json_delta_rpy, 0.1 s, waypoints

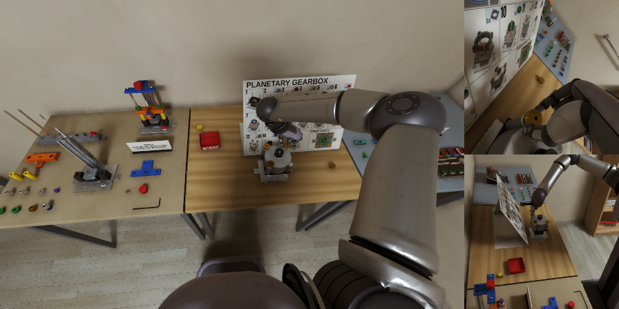R 512 -233 128, 1 0 -100, -9 -100 0, 11, tips 12 22 105, 13 55 105, 6 37 52, -8 36 47. Base. Camera 121 -5 669, 55 -4 -83, -7 -100 0

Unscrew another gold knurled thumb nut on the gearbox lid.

{"arm": {"position": {"x": -0.5, "y": 0.7, "z": 0.4}, "rotation": {"roll": 0.3, "pitch": 0.6, "yaw": 51.4}, "grip": 0.00, "thumb": {"thumb_x": 0.5, "thumb_y": 11.7, "thumb_z": -3.0}, "index": {"index_x": 2.2, "index_y": -10.5, "index_z": -3.0}, "middle": {"middle_x": 0.0, "middle_y": 0.1, "middle_z": 0.8}, "ring": {"ring_x": 0.0, "ring_y": -0.9, "ring_z": 0.8}}, "base": {"forward": -0.2, "left": 0.3, "turn_left": -0.1}}
